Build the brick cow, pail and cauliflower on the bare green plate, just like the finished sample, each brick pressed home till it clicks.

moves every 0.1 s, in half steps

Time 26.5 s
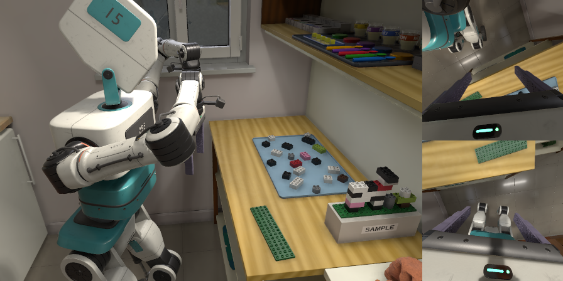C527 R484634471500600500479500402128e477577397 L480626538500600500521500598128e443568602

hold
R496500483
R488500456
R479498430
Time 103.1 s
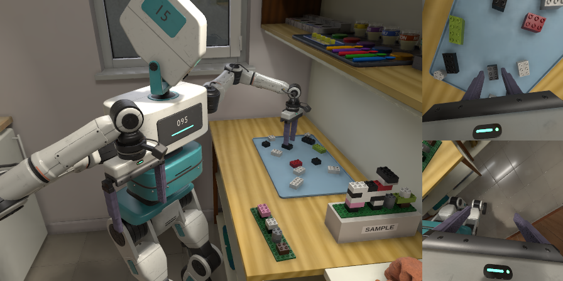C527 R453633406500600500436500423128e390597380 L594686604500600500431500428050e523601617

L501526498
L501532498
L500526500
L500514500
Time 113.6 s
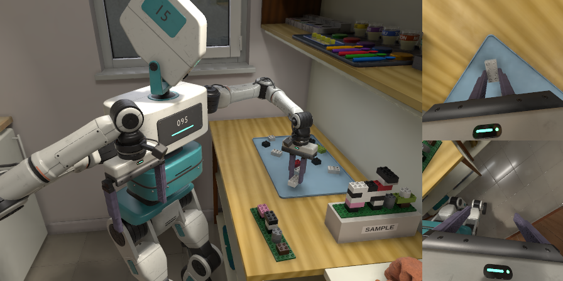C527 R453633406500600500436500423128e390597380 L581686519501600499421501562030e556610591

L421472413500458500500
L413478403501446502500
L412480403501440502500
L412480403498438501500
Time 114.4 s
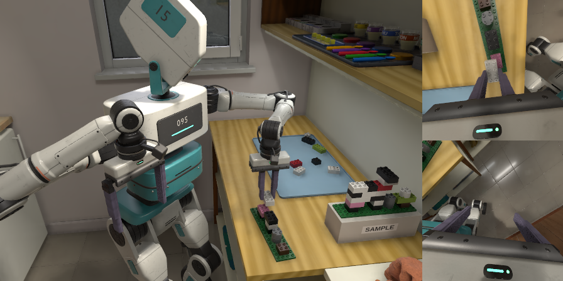C527 R453633406500600500436500423128e390597380 L545678479501600500401501484030e571614552

L473514453498482501500
L490514476
hold
hold
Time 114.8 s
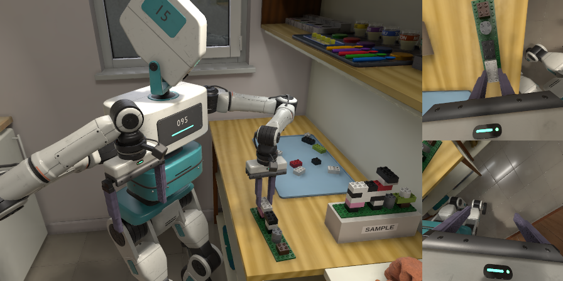C527 R453633406500600500436500423128e390597380 L543680474501600499402500479030e571616544

hold
L501504498
L501508496
hold
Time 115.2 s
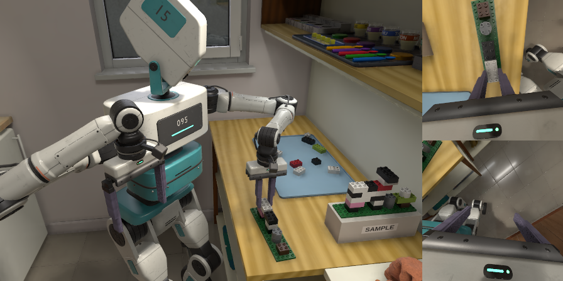C527 R453633406500600500436500423128e390597380 L543681474500600499402500479030e571616544

hold
hold
L502510499
L504520499
L502526499
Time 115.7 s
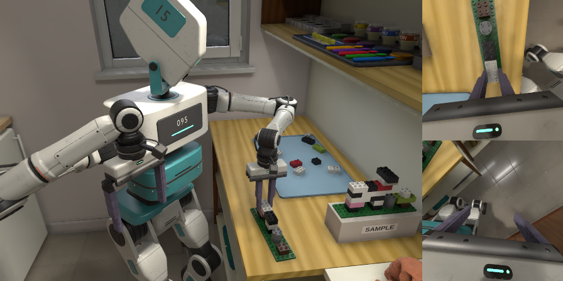C527 R453633406500600500436500423128e390597380 L543682474500600499402500479030e571617544

L500532500502500499500
L501532502
hold
hold
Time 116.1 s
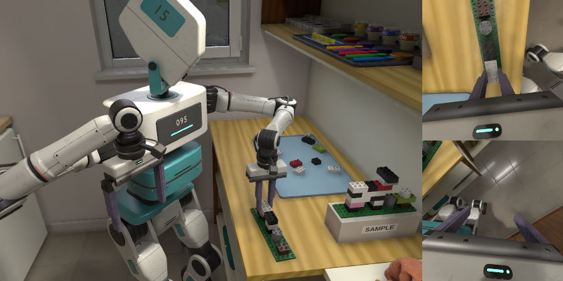C527 R453633407500600500436500423128e390597380 L543683474501600500402501479030e571617544

hold
L501516502
L500504500500500500520
L500502500
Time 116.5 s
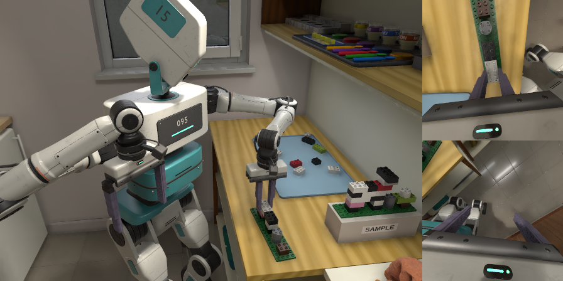C527 R453633406500600500436500423128e390597380 L543683474501600500402501479030e571617544

L500500500
hold
hold
hold
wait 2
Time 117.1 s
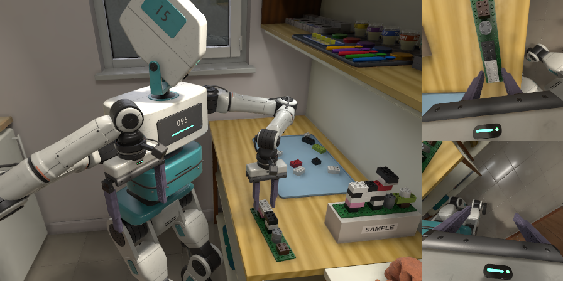C527 R453633406500600500436500423128e390597380 L543683474501600500402501479050e571617544

L503466505
L510438516498498501493
L537454552
L563486591500496500500
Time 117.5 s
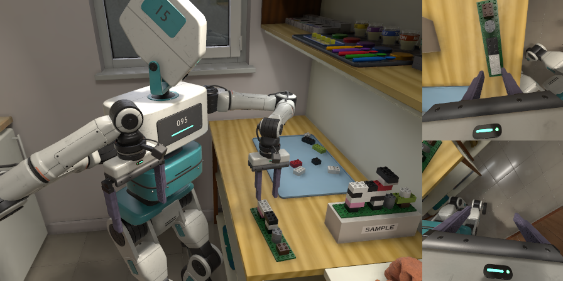C527 R453633406500600500436500423128e390597380 L547674479501600499402501479050e571613551

L575502606500494500500
L576508608502494501500
L575508606502494501500
L577508606502494499500
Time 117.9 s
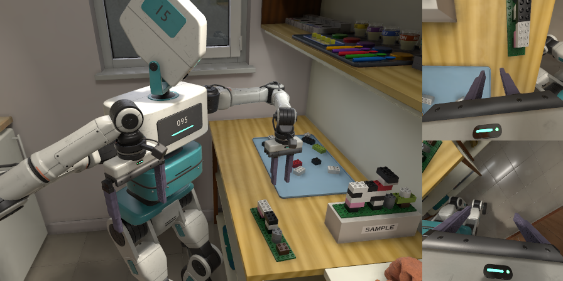C527 R453633406500600500436500423128e390597380 L564675503500600499403499474043e564611579

L578508608501494498500
L578508608501494498500
L576508608502494499500
L576508608502494499500
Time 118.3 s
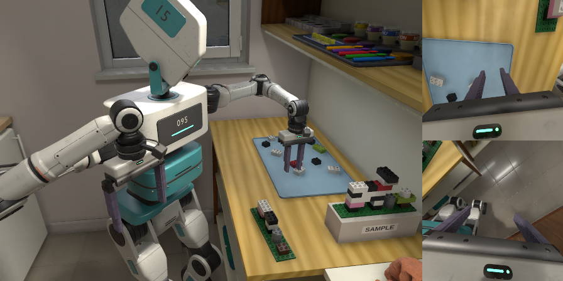C527 R453633406500600500436500423128e390597380 L581677527500600499405500469043e552608597

L576508608502494499500
L576508608502496499500
L577510606502496499500
L577508606501494498500
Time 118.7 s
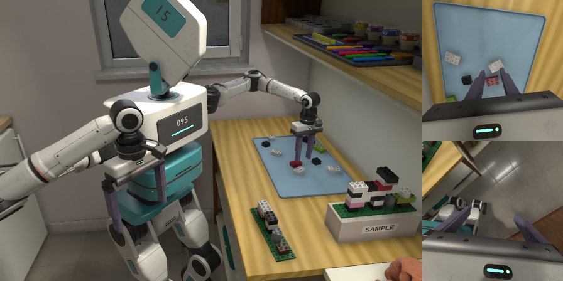C527 R453633406500600500436500423128e390597380 L598679551499600500406499466043e545606604

L575508606501494498500
L576508608502494499500
L577508606502494499500
L577510604501494498500
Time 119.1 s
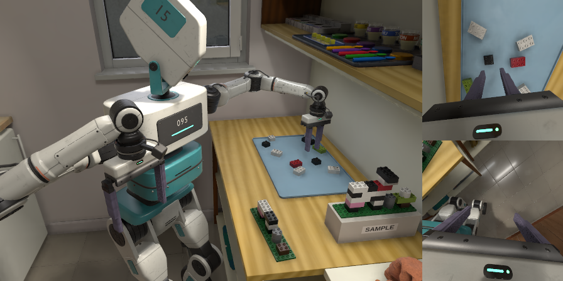C527 R453633406500600500436500423128e390597380 L615680576499600500408499461043e546606603

L570508595501496498500
Re501500502 L563508583501496498500e541510458
L549516562
L535524538
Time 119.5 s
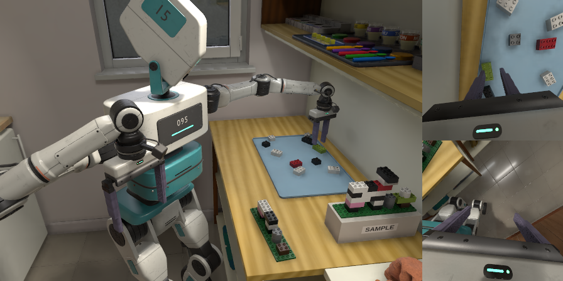C527 R453633406500600500436500423128e390597380 L629683595500600499409499458043e554609595

L517522518502500499500
L507510504
hold
L501500498
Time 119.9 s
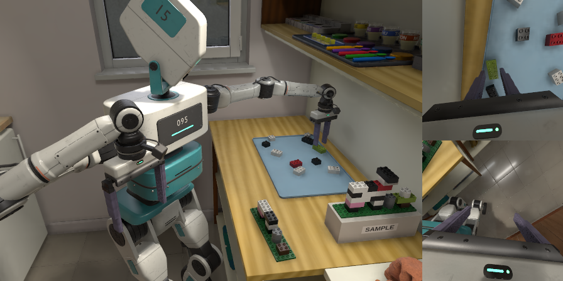C527 R453633406500600500436500423128e390597380 L631686597500600499409500458043e556610591

hold
L501514498
L501530498500498500500
L499532498
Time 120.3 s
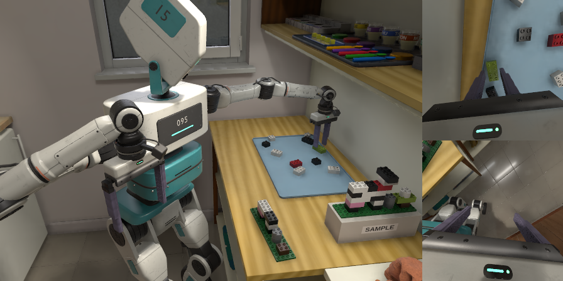C527 R453633406500600500436500423128e390597380 L631689597500600500409500458043e557611590

L500522500
L500510500
hold
hold
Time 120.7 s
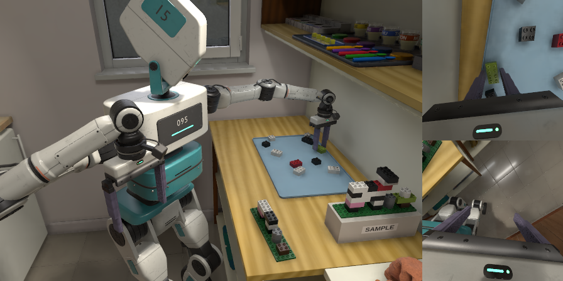C527 R453633406500600500436500423128e390597380 L631692597500600500410500457043e557612590

L500500500500500500477
L500500500
hold
hold
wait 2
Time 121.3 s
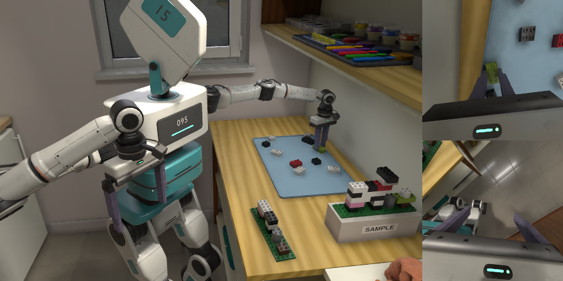C527 R453633406500600500436500423128e390597380 L631692597500600500410500457030e557612590

hold
hold
L498466494
L493436483
L477446452
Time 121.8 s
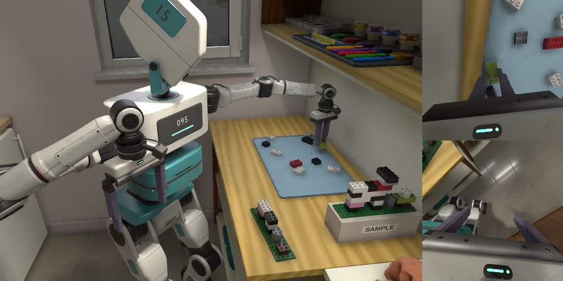C527 R453633406500600500436500423128e390597380 L630683594500600500410500457030e555610592

L460474418500502500500
L450488395500504500500
L445490386499506502500
L444492380
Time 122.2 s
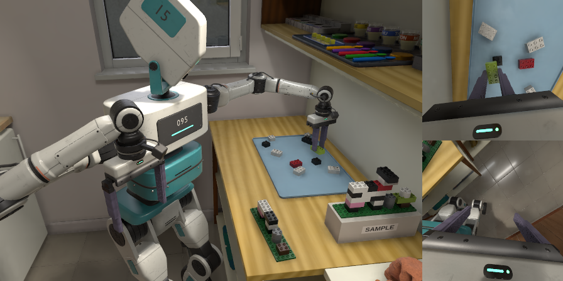C527 R453633406500600500436500423128e390597380 L619680570501600501408501460030e549607600

L444496380499504502500
L444496380499506502500
L444494380
L443494378499504502500
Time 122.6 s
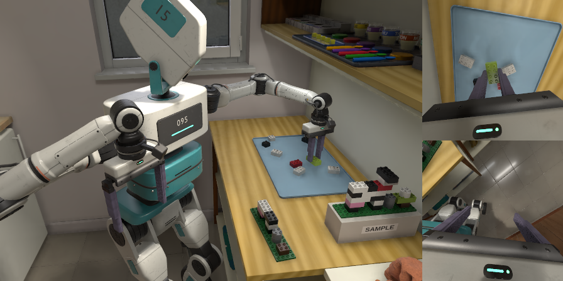C527 R453633406500600500436500423128e390597380 L606679544500600501407501463030e552608597

L444494380498506501500e532504465
L444494382498506501500e535502453
L446492382498504501500
L444494382501504502500
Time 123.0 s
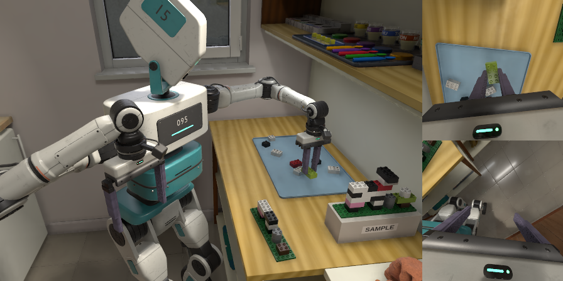C527 R453633406500600500436500423128e390597380 L594677517500600500406501467030e559609587

L444492382501504502500
L446492382498506501500
L444492382498506501500e534502408
L444492382498504501500
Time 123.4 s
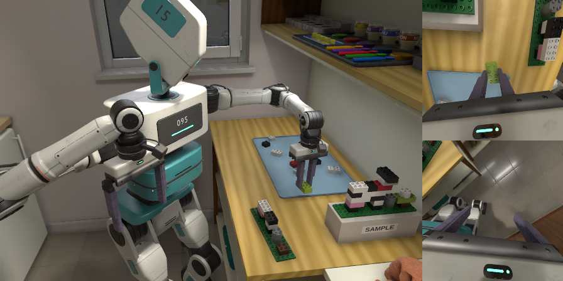C527 R453633406500600500436500423128e390597380 L581675491500600501404500470030e568611567

L444494382498504501500
L446494382498504501500
L446492382500506500500
L444492382
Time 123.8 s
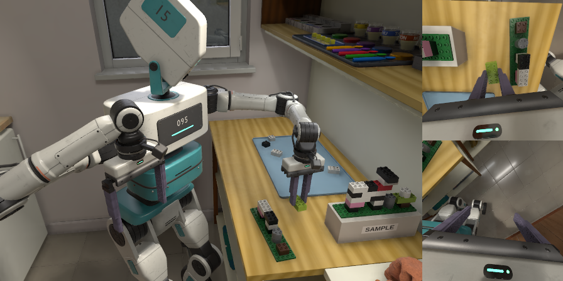C527 R453633406500600500436500423128e390597380 L569674464500600501403500474030e571612542

L444492382498504499500
L446492382498506499500
L447494384498506501500
L451512401498504501500
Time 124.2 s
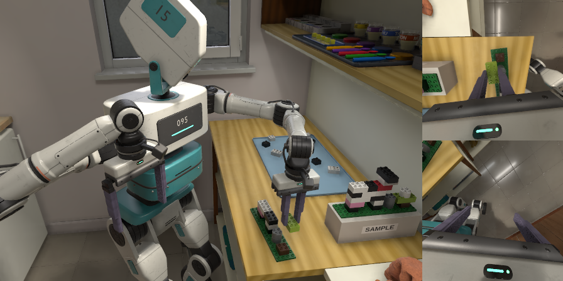C527 R453633406500600500436500423128e390597380 L556672439499600501403500477030e565611515

L462538427498504499500
L478552462
L492556492
L499538504498502501500
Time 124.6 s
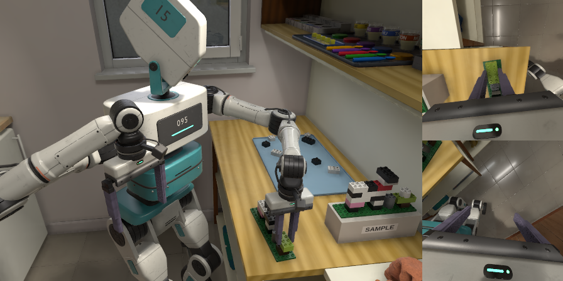C527 R453633406500600500436500423128e390597380 L552683432500600501402500479030e560615506

L501516504
hold
hold
L499504504
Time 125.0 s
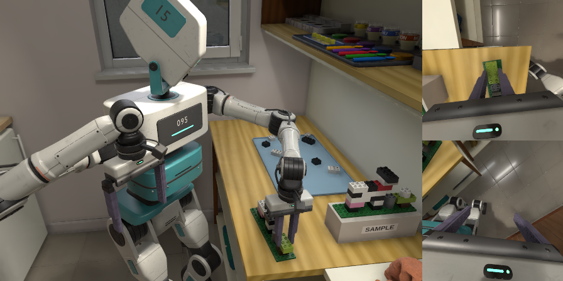C527 R453633406500600500436500423128e390597380 L552684432500600500402500479030e560617507

L497506505
hold
L499502502
hold
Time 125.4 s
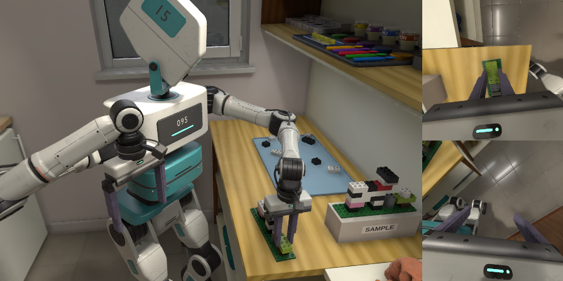C527 R453633406500600500436500423128e390597380 L552685433500600500402500480030e561617507

hold
L502508501
L503516503
L501524502502500499500
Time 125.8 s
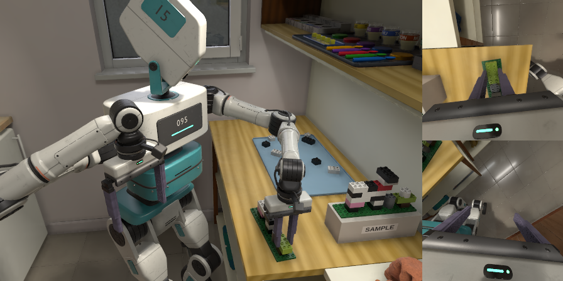C527 R453633406500600500436500423128e390597380 L552686433500600500402500479030e561618508

L500532500
L500530500
hold
hold
L500516500
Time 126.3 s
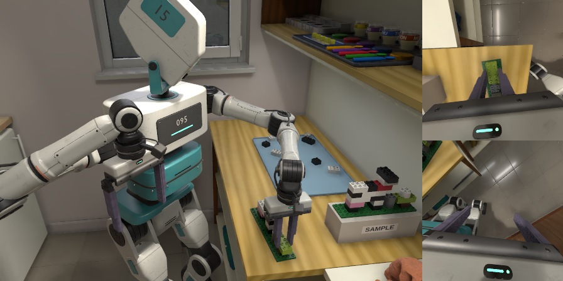C527 R453633407500600500436500423128e390597380 L552686433500600500402500479030e560618507

L500506500500500500520
L500502500
hold
hold
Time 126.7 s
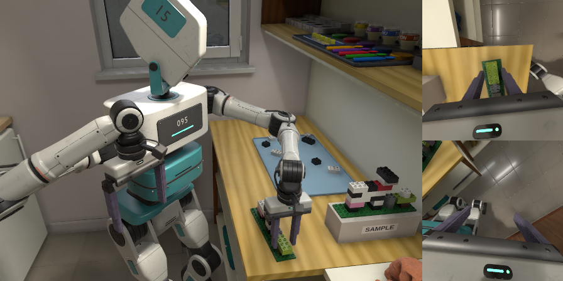C527 R453633406500600500436500423128e390597380 L552687433500600500402500479050e561618507

hold
hold
L502468501500498500500
L509440512500496500500
L533452547500488500500
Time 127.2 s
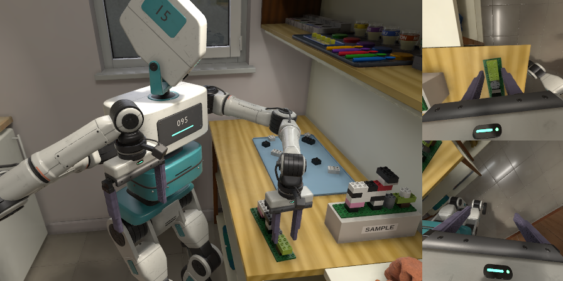C527 R453633406500600500436500423128e390597380 L553680434500600500402500478050e562615509

L555480583500480500500
L567496598500474500500
L570504600501472502500
L570506600502470501500
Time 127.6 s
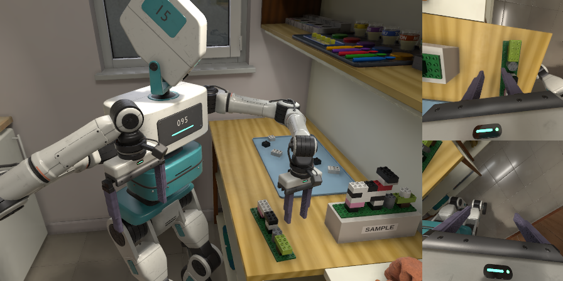C527 R453633406500600500436500423128e390597380 L567678454500600499408500460050e569614529

L570506600502470499500
L568506600502472499500
L568506600500472500500
L570506600500470500500e494488588
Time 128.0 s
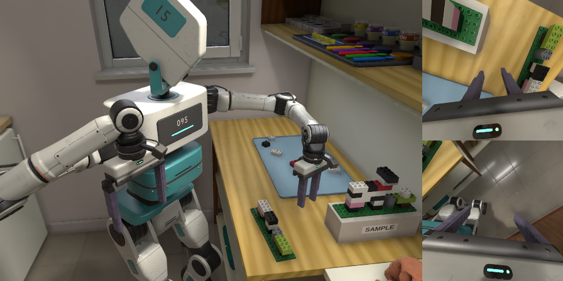C527 R453633406500600500436500423128e390597380 L582679476500600499420500441050e571614551

L570506602502470499500
L570506600502470499500
L570506600500470500500
L570506600500472500500
